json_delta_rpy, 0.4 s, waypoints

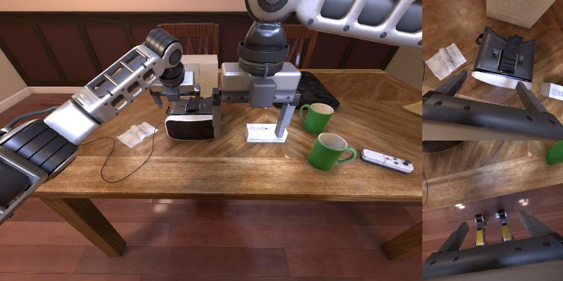R 396 -78 232, 0 0 -100, 0 -100 0, 110. L 631 94 158, 47 1 -88, 2 -100 0, 108. Head -1 42. Camera 124 -1 448, 75 -1 -66, -1 -100 0

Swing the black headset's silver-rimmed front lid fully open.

{"left": {"position": {"x": 26.4, "y": 0.4, "z": -32.3}, "rotation": {"roll": -0.5, "pitch": -0.2, "yaw": 0.0}, "grip": 0.25}, "head": {"pan": 0.2, "tilt": -0.1}}
